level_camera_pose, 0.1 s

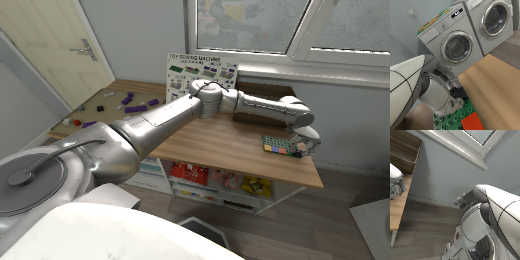R 596 286 107, 0 100 0, 63 0 78, 104, tips 9 -10 133, 25 112 135, 7 113 135, -11 113 131. L 470 505 323, 5 99 -12, -94 9 33, 23, tips 16 -32 133, 26 -69 134, 6 -73 135, -11 -46 60. Base. Head 24 48. Camera 533, 0 74 67, 100 0 0
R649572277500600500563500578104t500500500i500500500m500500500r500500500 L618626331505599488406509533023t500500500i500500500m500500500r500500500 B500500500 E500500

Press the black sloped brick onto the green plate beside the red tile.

L618626331504599489406508533009t500496499i500501500m500503500
